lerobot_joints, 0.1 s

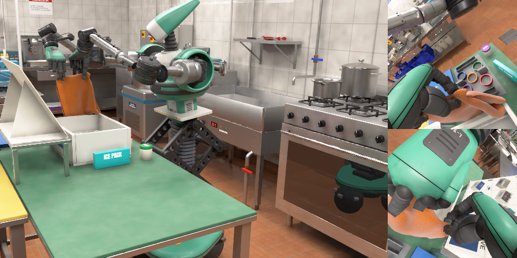R joints 100 24 -62 60 105 -95 -51, 574 -78 309, 0 -5 -100, -4 100 -5, 0, tips 18 38 124, 24 53 126, 6 47 125, -10 43 56, -22 42 50. L joints 99 20 -67 87 103 -76 -20, 469 -83 310, 1 -4 -100, -3 100 -4, 7, tips 15 -32 125, 23 -53 127, 8 -56 126, -10 -43 56, -22 -42 51. Torso joints 235. Base. Camera 1091 1772 548, -54 -81 -24, -83 55 3
{"right_j1.pos": 99.6, "right_j2.pos": 23.5, "right_j3.pos": -62.2, "right_j4.pos": 59.7, "right_j5.pos": 105.2, "right_j6.pos": -95.2, "right_j7.pos": -51.0, "right_grip.pos": 0, "right_thumb_x.pos": 18.3, "right_thumb_y.pos": 37.6, "right_thumb_z.pos": 124.1, "right_index_x.pos": 24.4, "right_index_y.pos": 52.6, "right_index_z.pos": 126.2, "right_middle_x.pos": 6.4, "right_middle_y.pos": 46.6, "right_middle_z.pos": 125.0, "right_ring_x.pos": -9.9, "right_ring_y.pos": 43.3, "right_ring_z.pos": 55.6, "right_little_x.pos": -21.8, "right_little_y.pos": 41.9, "right_little_z.pos": 50.5, "left_j1.pos": 99.0, "left_j2.pos": 20.0, "left_j3.pos": -67.1, "left_j4.pos": 86.5, "left_j5.pos": 103.3, "left_j6.pos": -76.2, "left_j7.pos": -20.2, "left_grip.pos": 8, "left_thumb_x.pos": 14.8, "left_thumb_y.pos": -32.2, "left_thumb_z.pos": 125.3, "left_index_x.pos": 23.2, "left_index_y.pos": -53.4, "left_index_z.pos": 126.5, "left_middle_x.pos": 7.6, "left_middle_y.pos": -55.9, "left_middle_z.pos": 126.4, "left_ring_x.pos": -9.7, "left_ring_y.pos": -42.7, "left_ring_z.pos": 56.0, "left_little_x.pos": -22.0, "left_little_y.pos": -41.8, "left_little_z.pos": 50.8, "t1.pos": 235.3, "forward.pos": 0.0, "left.pos": 0.0, "turn_left.pos": 0.0}

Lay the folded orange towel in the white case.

{"right_j1.pos": 100.4, "right_j2.pos": 19.0, "right_j3.pos": -64.4, "right_j4.pos": 58.2, "right_j5.pos": 104.7, "right_j6.pos": -92.7, "right_j7.pos": -48.8, "right_grip.pos": 0, "right_thumb_x.pos": 19.2, "right_thumb_y.pos": 71.6, "right_thumb_z.pos": 107.1, "right_index_x.pos": 18.7, "right_index_y.pos": 33.2, "right_index_z.pos": 117.1, "right_middle_x.pos": 3.5, "right_middle_y.pos": 31.5, "right_middle_z.pos": 114.9, "right_ring_x.pos": -10.0, "right_ring_y.pos": 43.5, "right_ring_z.pos": 55.5, "right_little_x.pos": -21.4, "right_little_y.pos": 41.9, "right_little_z.pos": 50.5, "left_j1.pos": 96.5, "left_j2.pos": 26.4, "left_j3.pos": -65.1, "left_j4.pos": 91.1, "left_j5.pos": 104.9, "left_j6.pos": -77.3, "left_j7.pos": -22.0, "left_grip.pos": 0, "left_thumb_x.pos": 19.5, "left_thumb_y.pos": -71.0, "left_thumb_z.pos": 107.9, "left_index_x.pos": 18.8, "left_index_y.pos": -32.9, "left_index_z.pos": 117.3, "left_middle_x.pos": 4.5, "left_middle_y.pos": -36.9, "left_middle_z.pos": 116.2, "left_ring_x.pos": -9.8, "left_ring_y.pos": -42.9, "left_ring_z.pos": 55.9, "left_little_x.pos": -21.6, "left_little_y.pos": -41.6, "left_little_z.pos": 51.3, "t1.pos": 235.8, "forward.pos": -0.2, "left.pos": 0.0, "turn_left.pos": 0.0}
